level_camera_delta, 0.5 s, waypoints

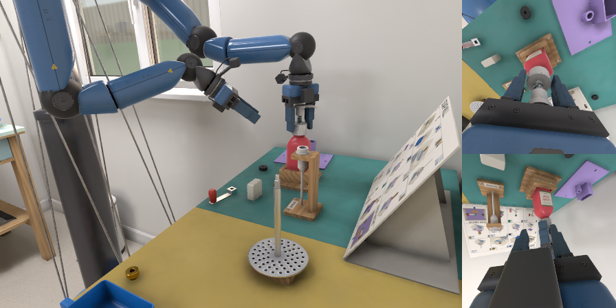R 53 211 879, 76 64 1, -1 0 100, 46. L 189 256 898, -1 100 0, 94 0 35, 52. Base. Camera 434, -2 35 94, 100 6 0

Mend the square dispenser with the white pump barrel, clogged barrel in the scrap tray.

L499500500500500500480 B500500500
